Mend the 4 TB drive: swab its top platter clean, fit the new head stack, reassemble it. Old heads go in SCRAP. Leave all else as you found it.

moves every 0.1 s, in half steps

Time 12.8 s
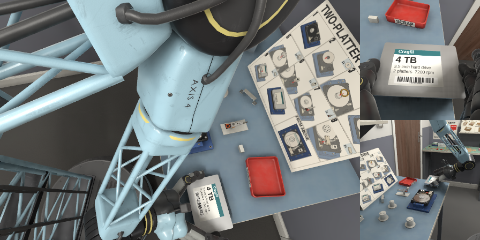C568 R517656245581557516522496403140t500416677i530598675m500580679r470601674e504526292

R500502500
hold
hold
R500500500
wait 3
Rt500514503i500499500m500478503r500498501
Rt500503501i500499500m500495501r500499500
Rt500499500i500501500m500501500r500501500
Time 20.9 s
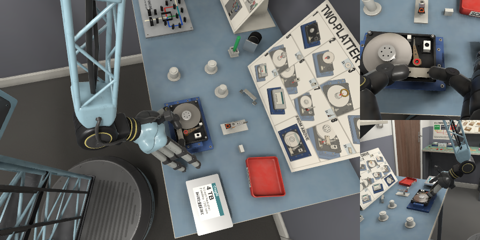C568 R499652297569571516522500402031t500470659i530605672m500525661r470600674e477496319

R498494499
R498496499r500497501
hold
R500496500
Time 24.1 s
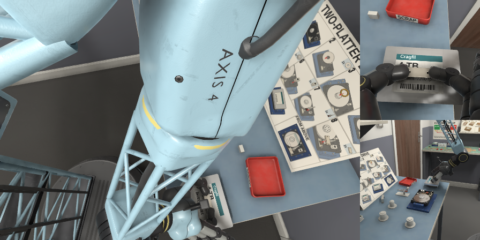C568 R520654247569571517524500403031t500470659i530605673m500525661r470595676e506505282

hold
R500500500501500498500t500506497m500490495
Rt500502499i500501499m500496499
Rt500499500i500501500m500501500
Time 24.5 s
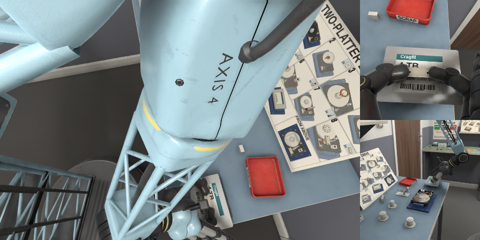C568 R520654247569570517524500403031t500470659i530603673m500525661r470595676e506505282

Ri500501500
Rt500499500m500502500
R500498500t500498500m500502500
R500490500t500496500i500501499m500504500r500502499
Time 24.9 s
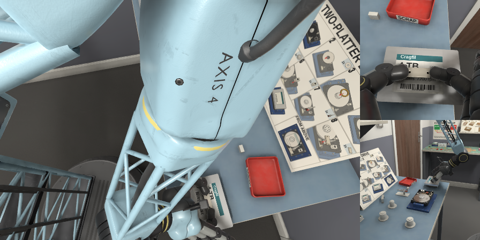C568 R520654248569570517524500403034t500469658i530604673m500526661r470595676e506505282

R500480500499500502500t500494500i500508495m500507500r500511494
R500468500i500508495m500507500r500517491
R497460505i500515489r500517490e483454508
R489460533t500499499i500510493m500502499r500515490e473452525
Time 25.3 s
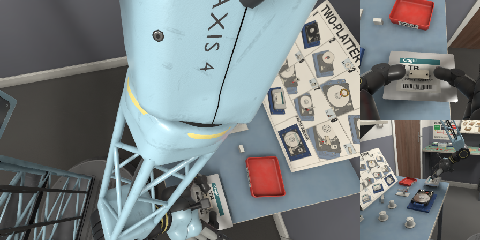C568 R519647248569571517524500403046t500464658i530613667m500533661r470612667e504498282

R482464564i500508494r500513490e461452549
R473478589i500509492r500510492e453464565
R470494599500502500500r500507495e449478579
R468502605e444490579
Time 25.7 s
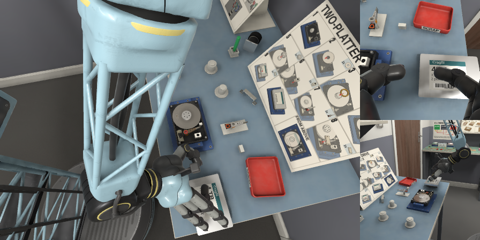C568 R513643267569571516523500403046t500464658i530620661m500533660r470624657e494490294

R467504607i500503497e444486576
R467502607i500503497e440488571
R467502602500502500500i500503497e439484568
R473502589i500506494e444486557
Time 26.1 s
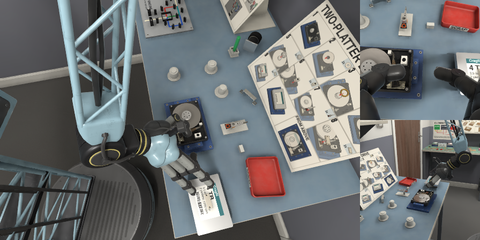C568 R506644289569571516522500402046t500464657i530618663m500533660r470625657e482487310

R478502573i500507494e455490543
R485502552500500500500
R491500534i500503497
R496500518i500503497
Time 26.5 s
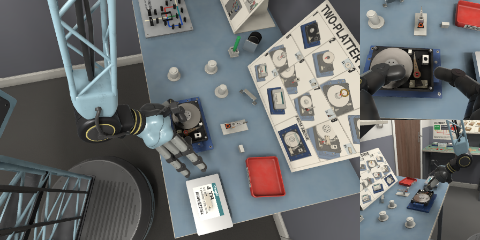C568 R503644299569571515522500402046t500464657i530622660m500533660r470625657e475485316

hold
Ri500505496
hold
R499502497i500503497m500498500
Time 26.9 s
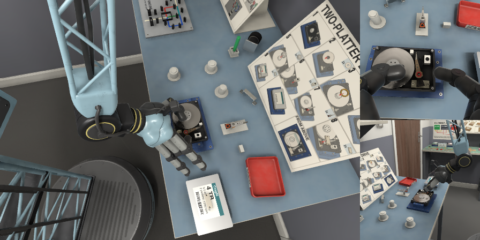C568 R503644299569571515522500402046t500464657i530624657m500533660r470625657e474485317

R501510498500494500500t500504500m500495500
R501520498500490500500t500508500m500492500
R501526498500488500500t500510500m500490500
R499526497500488500500t500505500m500495500
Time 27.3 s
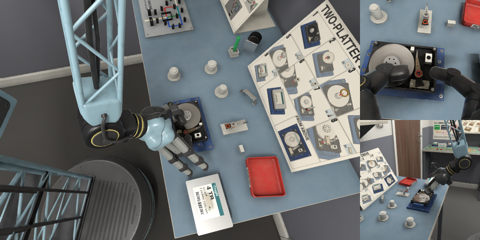C568 R504648299568571520528500404030t500471658i530625657m500525660r470625657e477489317

R499522497500492500500t500503500m500495500
R499518497502496501500t500502500m500497500
R500512500e502518504
R500510500500498500500t500504500e499514506
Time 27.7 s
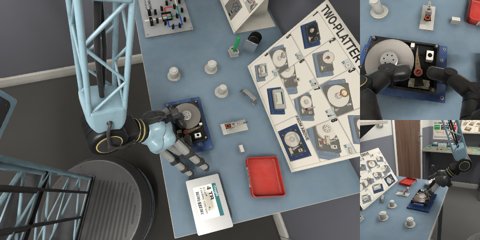C568 R504652299567571522531500405025t500473658i530625657m500521660r470625657e479494317

R500508500t500500499m500499500
Rt500502499i500497503m500495498r500497502
R501502498t500502500i500500501m500500501r500500499
Rt500502500i500499501m500498499r500499500
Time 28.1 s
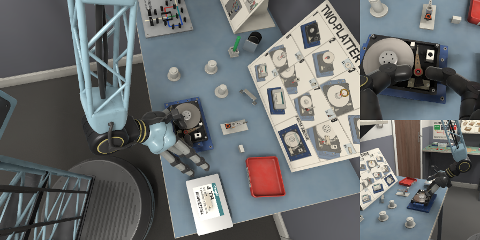C568 R504653299567571522532500405021t500475657i530624658m500519660r470623658e479496317

Ri500501499m500502501r500502498
Rt500501500
Rt500501500m500499501
Rt500505500m500496500r500501500
Rm500495500
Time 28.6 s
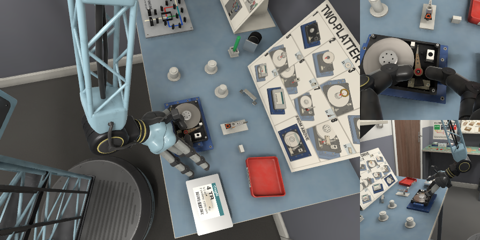C568 R504653299567571522532500405016t500478658i530623659m500518660r470625656e479496317

Rt500505500m500495500
Rt500504500m500495500
Rt500503500m500495500
Rt500498500m500495500
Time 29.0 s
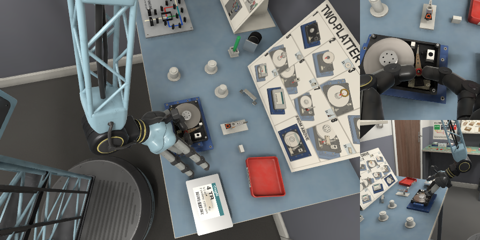C568 R504653299567571522532500405008t500481658i530623659m500513660r470625657e479496317

Rt500500499m500499499
R500500500t500502498i500501499m500497497r500498501
Rt500505498i500497502m500495497r500495505
Ri500493506m500493496r500492506
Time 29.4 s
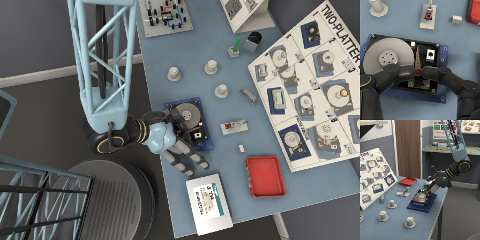C568 R504653299567571522532500405008t500481658i530619662m500512660r470621660e479496317

R500496500t500505498i500491507r500492506
R500492500t500506497i500493505m500492496r500492506
R498490499i500494504r500492505
R498486499i500494504r500492505
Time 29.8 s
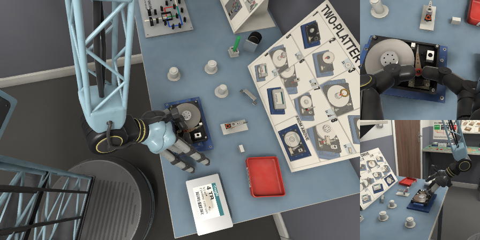C568 R503651299567571522532500405008t500481658i530610669m500513660r470611667e479494317

R500482500i500494504r500492505
R501476498i500494503r500492505
R503468499r500492505
R509462494i500497501r500492504e487458490
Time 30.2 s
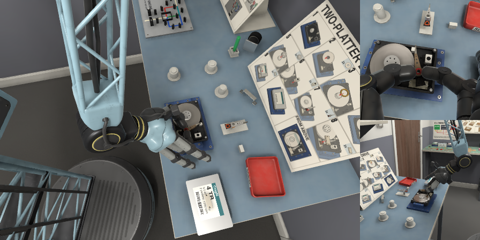C568 R504646299567571522532500405008t500481658i530603673m500513660r470602673e478489315

R536468480497504498500i500495502r500491504
R565480463494506499500i500494503
R589492451492508497500i500494503e524480461
R596500444491508499500e525490464
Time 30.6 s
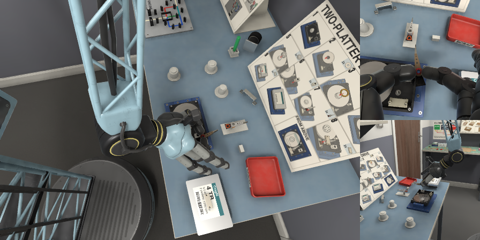C568 R518642291569571516528495404008t500481658i530597675m500513660r470595676e480482309

R595502446489508498500e524496468
R597502445489508498500e524500468
R597504445490508496500e524506473
R596504444490510496500e523510474
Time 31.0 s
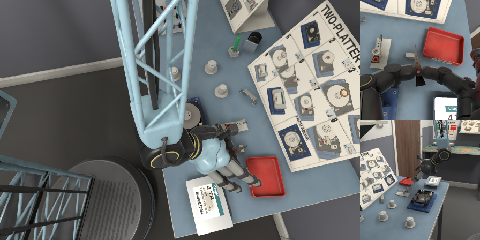C568 R539643279571570508522488403008t500481658i530596676m500513660r470595676e485482302

R596504444489510498500e522512476
R595506446489508498500e523516479
R584518451491508499500e525532487
R569530460494506499500e525542494
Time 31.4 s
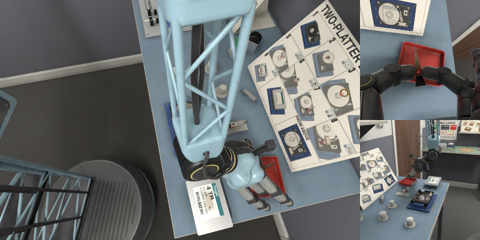C568 R558646268572570499516482403008t500481658i530596676m500513660r470595676e491486298

R540534478497504498500e519544500
R514534490
R498522499
hold
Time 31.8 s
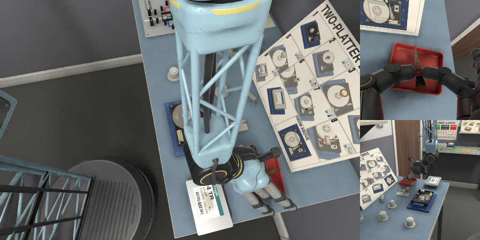C568 R562652266572569497515481403008t500481658i530596676m500513660r470595676e494494297

hold
hold
R501518498499500502500
R503534499
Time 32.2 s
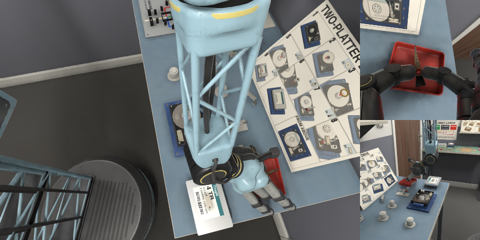C568 R562654266572570497515480403008t500481658i530596676m500513660r470595676e494495298

R501536498
R501526498
R499518497498500499500
R501512498
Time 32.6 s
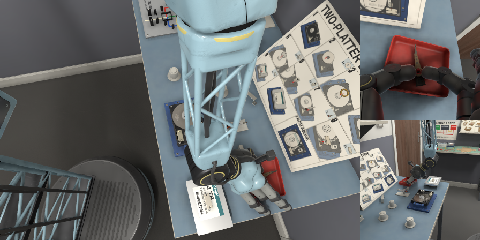C568 R562659266572569496515480403008t500481658i530596676m500513660r470595676e496501298

hold
R500502500
hold
hold
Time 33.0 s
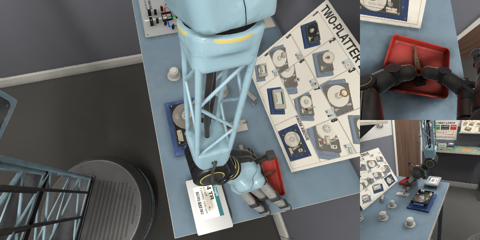C568 R562660266572569496515480403008t500482658i530596676m500513660r470595676e496502298

Rt500504498i500499500m500493496
Rt500501500m500498499
Rt500499500i500501500m500501500
Ri500501500
Rt500498500m500501500
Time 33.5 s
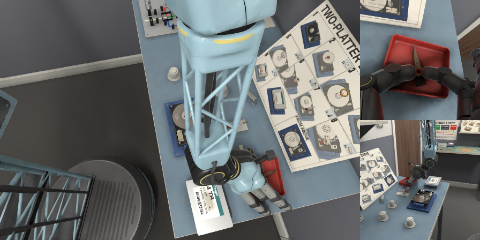C568 R562660266572569497515480403009t500482658i530596676m500513660r470595676e496501298

R500498500m500502500
R500492500t500495500i500502499m500504500r500502499
R500484500t500492500i500510494m500508500r500511495e493486503
R500470500t500490501i500517490m500510500r500516491e490470501
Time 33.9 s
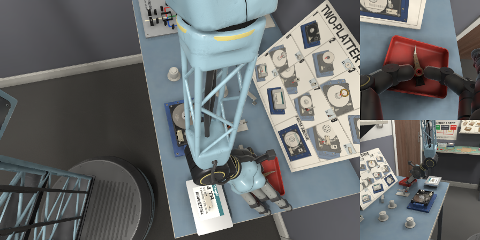C568 R562658266572569496515480403017t500477658i530599675m500517660r470597675e496500298

R500458500t500494500i500516490m500509500r500520488e488458497
R501444503i500515490r500518488e482446498
R499436509i500512491r500514490e476440501
R496440540503500499500i500510492r500508493e464440516
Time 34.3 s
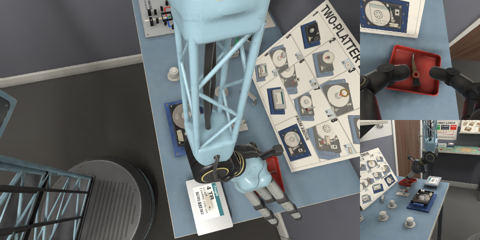C568 R562647267572569497515480403031t500472658i530618662m500526660r470620661e492489298

R491452572506498499500r500504496e455454531
R488474596505498496500t500501500
R490490604505498496500r500502499
R489502606505498496500i500501499
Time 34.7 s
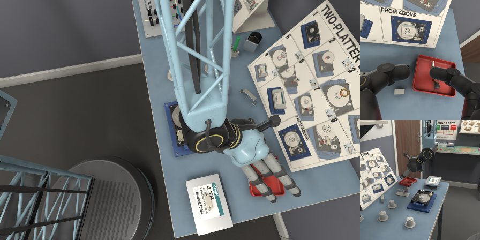C568 R560641285573568500516483403031t500472658i530624658m500526660r470624657e483483306

R487504605507498497500e458508556
R484504605507498497500
R488502608505498496500
R489502606505498496500e454514552
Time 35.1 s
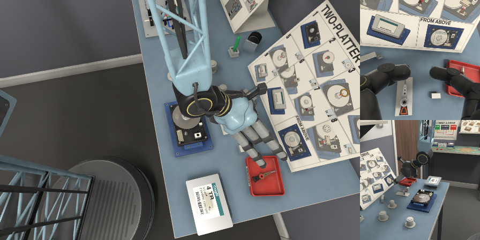C568 R557641307575566504517487402031t500472657i530624657m500526660r470625657e474485317

R487502605507498497500e452514550
R487502605507498497500
R488504603505498496500
R487504605505498496500
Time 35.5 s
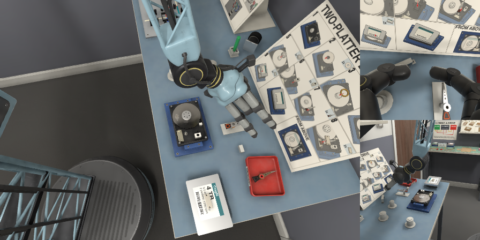C568 R554642330576564508518490402030t500472657i530624657m500526660r470625657e464488327

R486502606506496494500e452522543
R487500605508496495500e449524544
R487502605507498497500e454526540
R489502606507498497500e456526536
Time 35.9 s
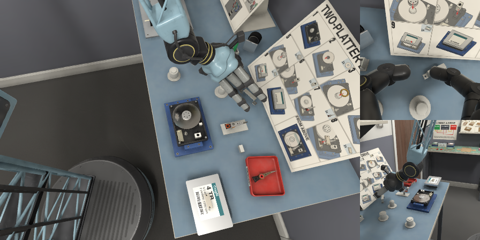C568 R551642352578562512519494402030t500472657i530624657m500526660r470625657e454493336

R487504605505498496500e455530535
R487502605505498496500e456532534
R488500603508498495500e457532532
R489500590e465528526
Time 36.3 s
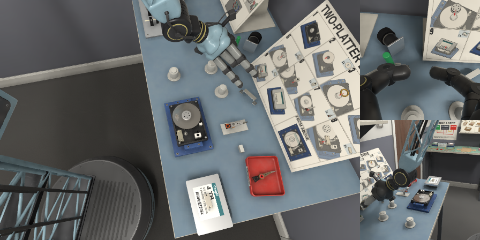C568 R549643374579559515520498402030t500472657i530624657m500526660r470625657e444500343

R488504573504498498500e474526519
R493502552504498498500e483520513
R495500535e488514509
R498498518501498498500
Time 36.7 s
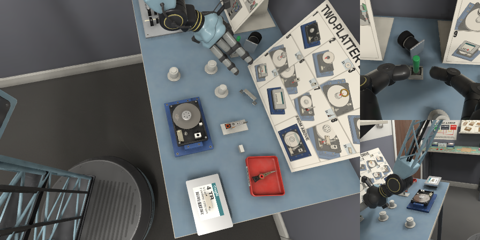C568 R547643387580558517521500402030t500472657i530624657m500526660r470625657e440504346

hold
hold
hold
R512512503
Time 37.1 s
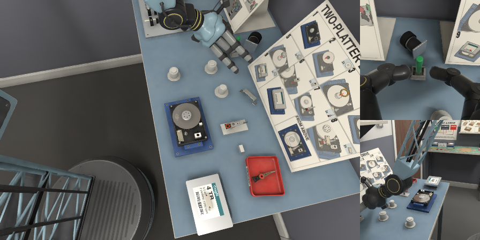C568 R547643387580558518522500402030t500472657i530624657m500526660r470625657e440505346

R526526504
R528530503
R522522502
R515516502
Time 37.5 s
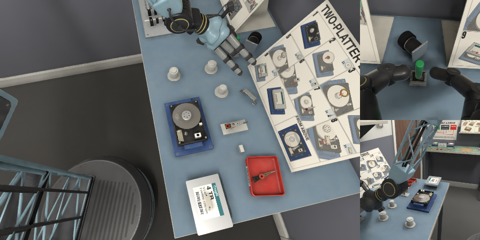C568 R552649388580558518522500402030t500472657i530624657m500526660r470625657e443511346

R511512502
R508508503
R504504500
R503502499
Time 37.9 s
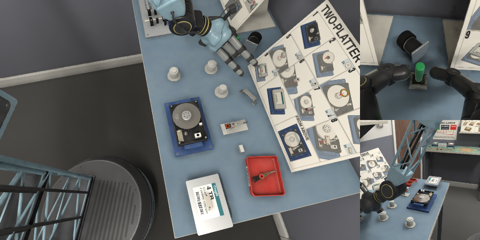C568 R554651389580558518522500402030t500472657i530624657m500526660r470625657e445513346

R501502498
hold
hold
Rt500501501m500498500
Rt500504501m500495500
